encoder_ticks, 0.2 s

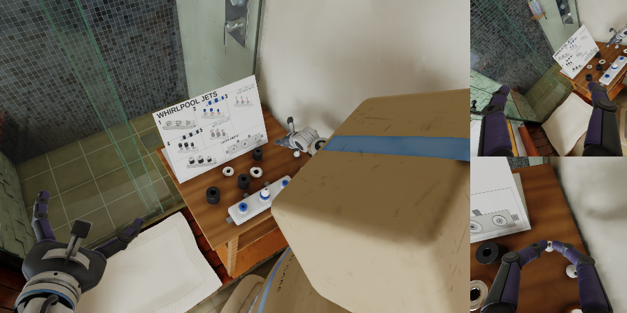R joints -9 16 23 87 -4 -49 120, 351 -573 64, 45 -40 -80, -66 -75 0, 4, tips 0 -9 146, 0 12 146. L joints 92 51 -42 134 -76 -1 -169, 404 137 583, 58 -65 -49, -81 -41 -42, 126, tips 0 75 146, 0 -74 147. Torso joints 752. Base. Camera 114 178 1036, 30 -48 -82, -82 -57 3
1941,2228,2310,3034,2001,1490,3411,4,0,-9,146,0,12,146,3093,2633,1571,3575,1185,2031,122,126,0,75,146,0,-74,147,752,0,0,2048

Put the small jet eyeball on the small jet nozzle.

1848,2189,2279,3177,2036,1451,3402,0,0,1,141,0,-4,139,3093,2632,1570,3573,1185,2031,120,126,0,75,146,0,-74,147,752,0,0,2048
